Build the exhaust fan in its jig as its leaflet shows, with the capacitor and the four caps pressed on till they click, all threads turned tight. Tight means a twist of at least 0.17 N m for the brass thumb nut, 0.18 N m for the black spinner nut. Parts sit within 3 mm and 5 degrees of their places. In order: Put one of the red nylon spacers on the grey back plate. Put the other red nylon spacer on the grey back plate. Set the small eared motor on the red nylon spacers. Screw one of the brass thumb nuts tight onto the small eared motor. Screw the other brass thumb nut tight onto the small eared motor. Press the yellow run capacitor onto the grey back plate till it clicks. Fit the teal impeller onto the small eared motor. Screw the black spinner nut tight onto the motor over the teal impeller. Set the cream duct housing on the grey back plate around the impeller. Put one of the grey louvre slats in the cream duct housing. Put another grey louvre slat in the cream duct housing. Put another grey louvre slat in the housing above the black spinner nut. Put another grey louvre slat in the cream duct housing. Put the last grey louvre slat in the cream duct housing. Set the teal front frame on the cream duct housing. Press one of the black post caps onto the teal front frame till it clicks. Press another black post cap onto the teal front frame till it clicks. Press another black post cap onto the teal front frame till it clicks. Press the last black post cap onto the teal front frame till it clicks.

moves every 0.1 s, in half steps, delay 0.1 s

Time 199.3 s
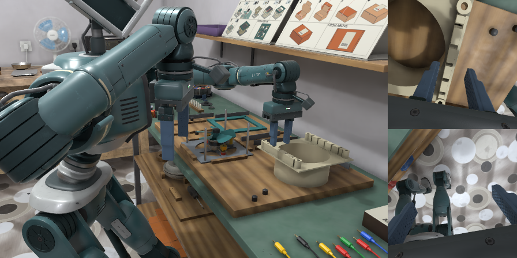C519 R492563401500600500482500402110e449540348 L565597494500600500408500460038e527559557

L502514501
L503528503502500501500
L503536503
L502534501
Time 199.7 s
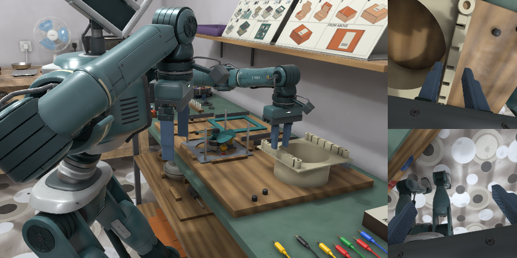C519 R492563401500600500482500402110e449540348 L565601494500600500408500460030e527560557

L499530502
L500522500
L500510500
hold
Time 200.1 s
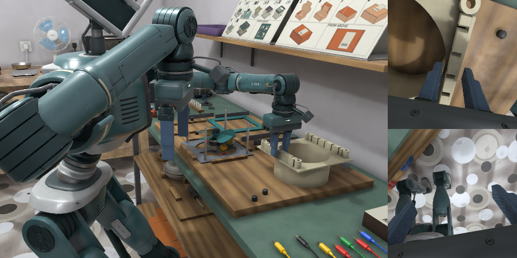C519 R492563401500600500482500402110e449540348 L565606494500600500408500460030e527563558

hold
L500500500500500500470
hold
hold
hold
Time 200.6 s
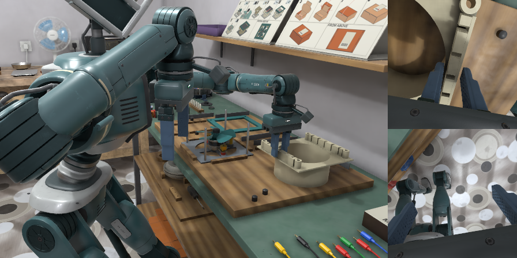C519 R492563401500600500482500402110e449540348 L565606494500600500408500460021e527563558

hold
hold
L499490502
L497470503500498500500
L492448509500490500500
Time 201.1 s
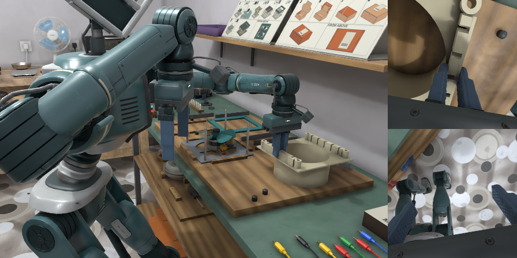C519 R492563401500600500482500402110e449540348 L565606494499600500408499460015e527563558

L485434518500478497500
L478430526500472497500e493452530
L477430531501470498500e488436534
L474430531500470500500e486436533
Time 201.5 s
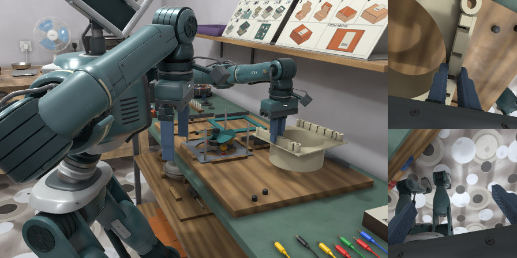C519 R492563401500600500482500402110e449540348 L562594498499600500415499448015e526557562

L476430529500470500500e482444534
L476430529501470498500e479440532
L476434529501470498500e477438528
L474444531501468498500e477456528
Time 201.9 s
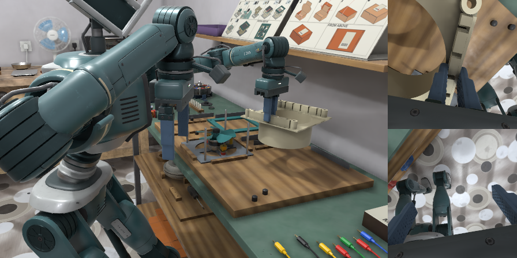C519 R492563401500600500482500402110e449539348 L557580504499600500429499430015e522544568

L473458532500466500500e476472532
L472476534500466500500e473472532
L471490535503464500500e471476535
L468496536503462500500
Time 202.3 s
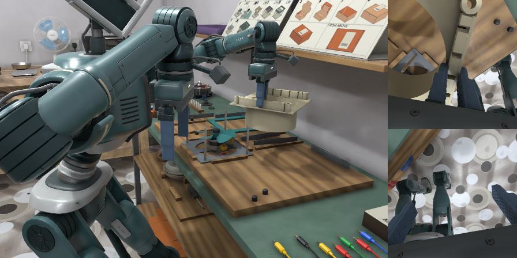C519 R492563401500600500482500402110e449540348 L551571511499600499448499415015e517536575

L469498537500462500500
L469498537500464500500
L469498537502464501500
L468498536503462500500
